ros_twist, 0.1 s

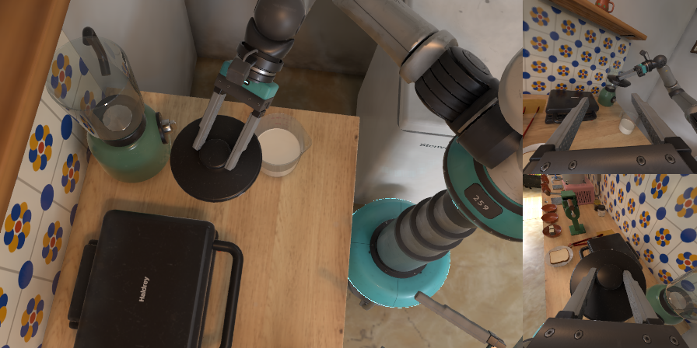R 407 -318 354, 72 25 -64, 32 -95 0, 50. L 359 52 384, 31 -95 -7, -87 -31 39, 80. Camera 517 -57 1072, -19 -25 -95, -79 61 0

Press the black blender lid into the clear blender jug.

right_twist: {linear: {x: -0.015, y: -0.199, z: 0.128}, angular: {x: 0.01, y: 0.00, z: -0.58}}
right_gripper: {position: 0.040}
left_twist: {linear: {x: 0.000, y: 0.000, z: 0.000}, angular: {x: 0.00, y: 0.00, z: 0.00}}
left_gripper: {position: 0.080}
